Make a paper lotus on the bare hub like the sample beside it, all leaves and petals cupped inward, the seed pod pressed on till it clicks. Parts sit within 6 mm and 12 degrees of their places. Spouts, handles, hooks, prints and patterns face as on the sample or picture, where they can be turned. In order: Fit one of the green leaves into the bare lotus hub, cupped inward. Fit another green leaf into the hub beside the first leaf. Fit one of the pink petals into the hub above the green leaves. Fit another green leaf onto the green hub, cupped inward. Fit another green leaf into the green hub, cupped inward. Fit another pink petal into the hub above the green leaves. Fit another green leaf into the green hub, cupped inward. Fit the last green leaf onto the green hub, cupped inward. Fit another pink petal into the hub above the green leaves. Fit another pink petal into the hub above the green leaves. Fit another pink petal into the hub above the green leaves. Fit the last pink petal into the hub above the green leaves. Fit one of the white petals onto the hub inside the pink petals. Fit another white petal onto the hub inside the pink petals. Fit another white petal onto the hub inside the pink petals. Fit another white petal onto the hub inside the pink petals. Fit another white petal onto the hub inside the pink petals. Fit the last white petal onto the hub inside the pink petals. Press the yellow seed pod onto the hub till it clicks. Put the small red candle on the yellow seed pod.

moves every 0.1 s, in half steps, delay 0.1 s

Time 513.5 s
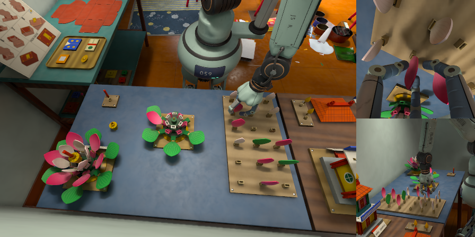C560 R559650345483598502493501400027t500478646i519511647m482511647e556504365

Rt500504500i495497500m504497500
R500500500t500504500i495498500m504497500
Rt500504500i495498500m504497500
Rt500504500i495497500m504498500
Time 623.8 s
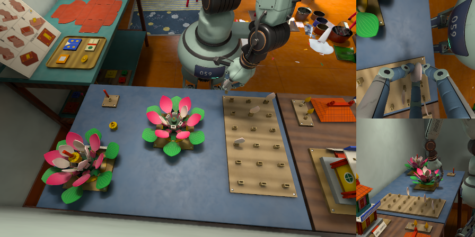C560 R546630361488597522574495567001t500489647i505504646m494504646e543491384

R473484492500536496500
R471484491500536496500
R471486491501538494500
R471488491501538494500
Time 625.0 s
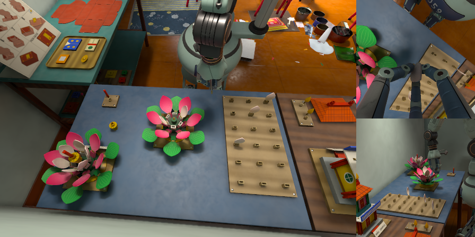C560 R528622356519597518598483488001t500489647i505504646m494504646e531488390

R470492493501536494500
R468492492501536494500
R468494492498538495500
R469494491498538495500
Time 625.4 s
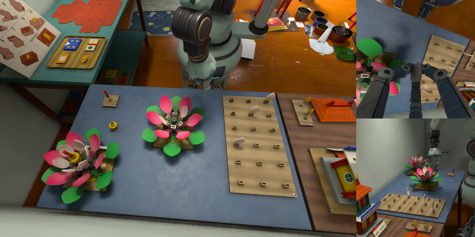C560 R522620354528595511590478461001t500489647i505504646m494504646e528489391

R469494491501538494500
R469496491501538494500
R470498493500538496500
R468498492498538495500
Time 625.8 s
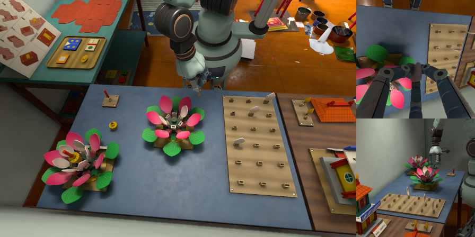C560 R515619352534594502574474438001t500489647i505504646m494504646e524489391

R469498491499538493500
R469500491501538494500
R470502489501538494500
R470504489498538495500
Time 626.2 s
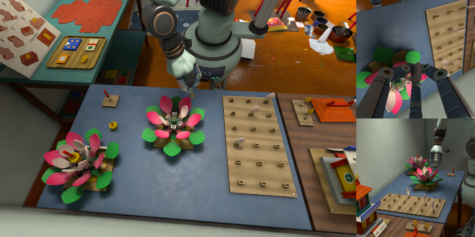C560 R508619349538592490549471418001t500489647i505504646m494504646e520490390

R472504490498538495500
R471506491500538496500
R472508490501538494500
R473510488499538493500
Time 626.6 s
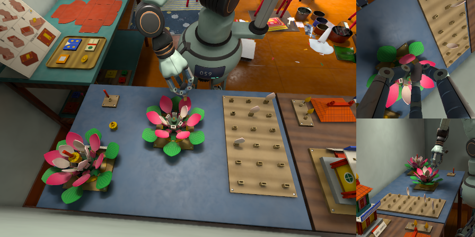C560 R503620347537591480526469408001t500489647i505504646m494504646e517491390

R473512488499538493500
R474516489498538495500
R474524484500534496500
R477528483500526496500
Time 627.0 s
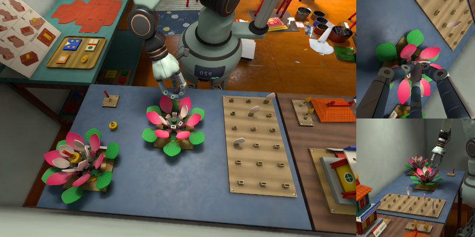C560 R497624343535589470498468405001t500489647i505504646m494504646e512493388

R484526486499514497500
R493522490500506500500
R500512496
hold
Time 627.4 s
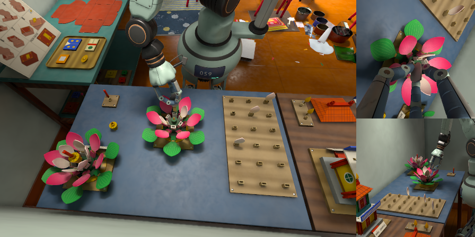C560 R495628341533588467491468406001t500489647i505504646m494504646e508496384

R500500500
hold
R500502500
R501506498501500503500
R502510496502500505500
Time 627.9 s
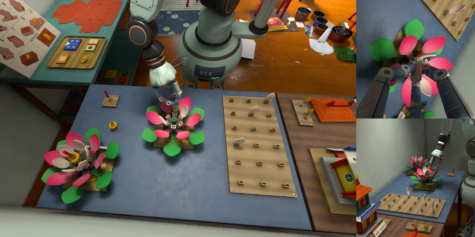C560 R495629341533589468492469405001t500489647i505504646m494504646e508496384

R500512496
R500514496
R500516496
R500518496
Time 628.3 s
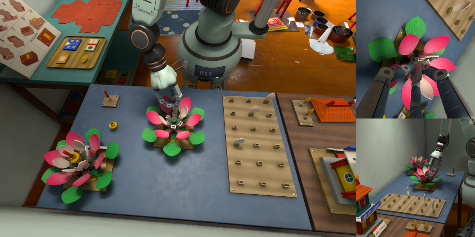C560 R495632340531590468492469405001t500489647i505504646m494504646e507498382

R498516495
R500516496
hold
hold
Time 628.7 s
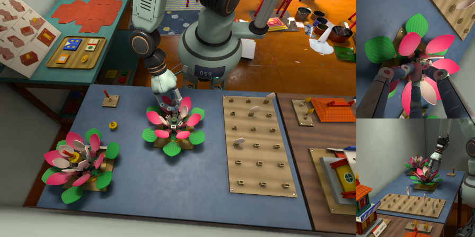C560 R495635339531590468492469405001t500489647i505504646m494504646e505500380

R500500500
hold
Rt500507497i492495495m508495495
Rt500502499i497498499m503498499
Rt500499500i501501500m499501500
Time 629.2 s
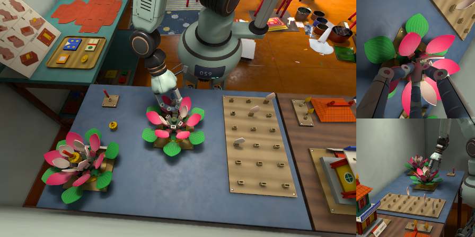C560 R495635339531590468492469405001t500489647i506504646m494504646e505500380

Rt500497500i503502500m497502500
Rt500495499i504502499m496502499
Rt500489499i510505500m490505500
Rt500492500
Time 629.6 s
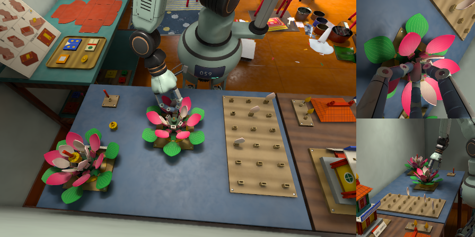C560 R495635339531590468492469405009t500484647i509506646m491506646e505500380

Rt500497500
Ri504502500
hold
R499500502t500501500i501500500
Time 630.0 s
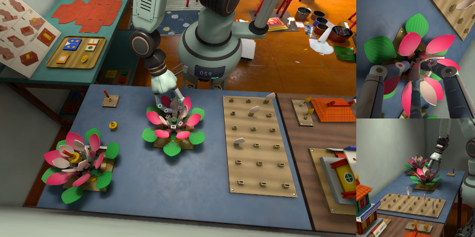C560 R495635339531590468492469405025t500479646i517510646m483511647e505500380

R496492505
R492480508
R490466509
R486456511
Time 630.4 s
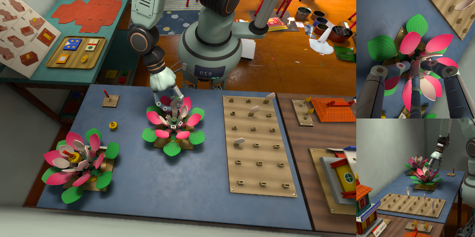C560 R493630341531590468492469405025t500479646i518510647m483511647e507497383

R489450510502500501500
R494448508503500499500
R515450505508500497500
R538456499514500498500
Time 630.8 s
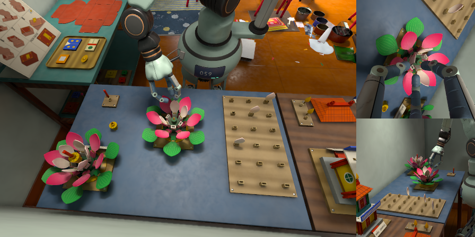C560 R493620342532590470492472404025t500479646i518510647m483511647e514492390

R563466495522498501500
R583476495528498501500
R597490497529498504500
R603506500526500510500
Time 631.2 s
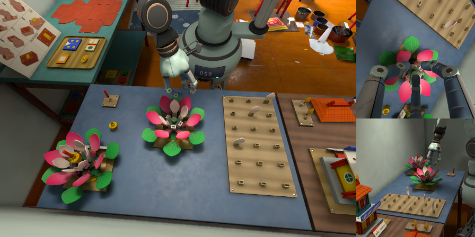C560 R512615342529595490494492401025t500479646i518510647m483511647e525488393

R605516501525500513500
R607522501521500516500
R604528503516502518500
R604532503512502518500
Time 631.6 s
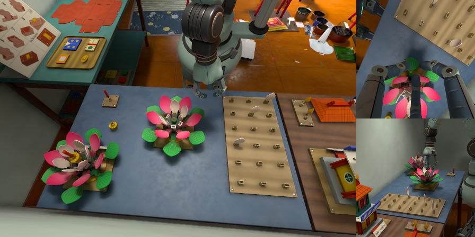C560 R534620343515599504494505400025t500479646i518510647m483511647e533488392

R604534503506502516500
R602534502502502514500
R601534504499502513500
R602536502495502511500
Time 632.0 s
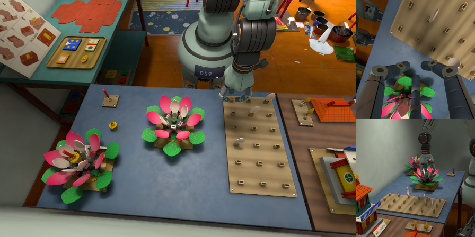C560 R553627344504600506493507400025t500479646i518510647m483511647e541490385

R596538501494502508500
R592538499494502504500
R579538500493500501500
R564538500
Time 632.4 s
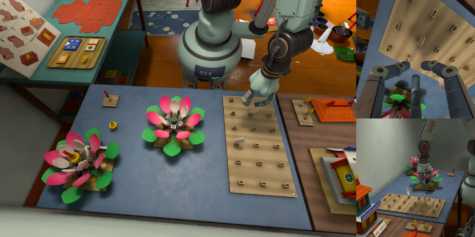C560 R572635344499600501493501400025t500479646i518510647m483511647e552495378

R542544499
R521550498
R507554499
R502552501
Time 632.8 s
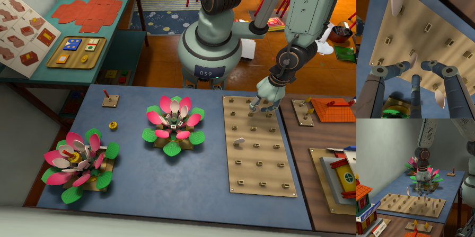C560 R578646344499600501493501400025t500479646i518510647m483511647e559502369

R500538500
R500526500
R497514501
hold
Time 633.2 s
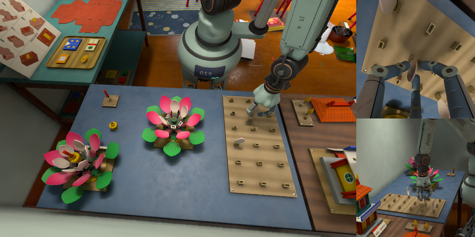C560 R578652344500600501493501400025t500479646i518510647m483511647e562506365

hold
hold
R502500501t500505500i496498500m505497500
hold
R501500503498500499500t500505500i496497500m505497500
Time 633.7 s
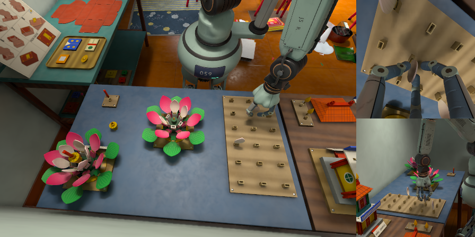C560 R578652344500600501492501400019t500483646i515509647m485509647e562506365

Rt500505500i496497500m505497500
R498498504t500505500i496497500m505497500
Rt500505500i495498500m505497500
R501500503t500505500i495498500m505496499
